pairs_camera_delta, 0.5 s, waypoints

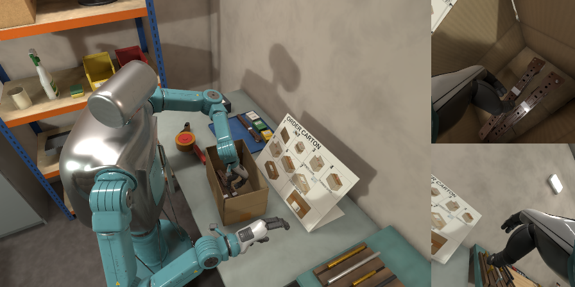R 184 277 838, 77 25 59, 57 -68 -46, 70, tips 15 4 125, 21 89 125, 4 90 125. L 77 189 1175, -33 75 57, -90 -8 -42, 23, tips 20 -27 124, 16 -66 125, 4 -65 124. Base. Camera 1795, -2 -72 -70

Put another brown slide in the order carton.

R: position x=+0 y=+0 z=+0 rotation rx=+0.0 ry=+0.1 rz=-0.1 grip=+1 index index_x=+0 index_y=+0 index_z=+0 middle middle_x=+0 middle_y=+1 middle_z=+1 | L: position x=-3 y=-87 z=-84 rotation rx=+0.2 ry=-0.2 rz=+0.2 grip=+3 thumb thumb_x=-3 thumb_y=+1 thumb_z=+1 index index_x=+4 index_y=-1 index_z=+0 middle middle_x=+0 middle_y=-3 middle_z=+1 | base forward=+0 left=+0 turn_left=+0.0
